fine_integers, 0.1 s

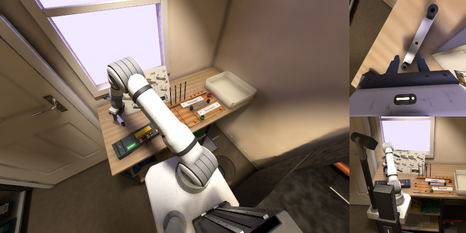R 628 313 73, 5 31 -95, 77 -62 -17, 45. Base. Head -23 54. Camera -9 122 776, 54 -23 -81, -39 -92 0
62814,31315,7304,-25946,-12086,-2558,4540,0,0,0,-4004,9393

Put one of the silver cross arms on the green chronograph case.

63318,31537,7253,-27449,-10485,-1941,4540,17,0,0,-3999,9392
